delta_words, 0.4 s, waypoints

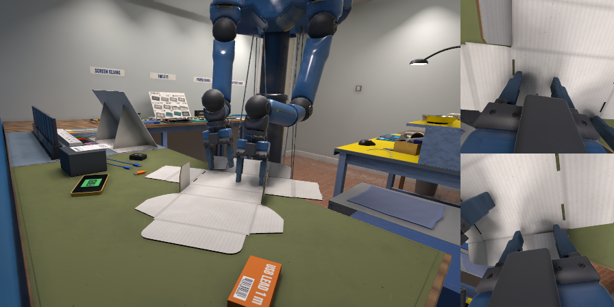R -22 241 834, 16 98 -9, -94 18 30, 64. L 72 255 723, -6 98 -17, -95 0 31, 62. Base. Camera 272, 1 23 97, 100 -4 0

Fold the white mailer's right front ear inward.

R left 15 up 1 near 1 tipnear 1 tipleft 3 open 24 L right 1 down 8 tipaway 0 open 1 B500500500
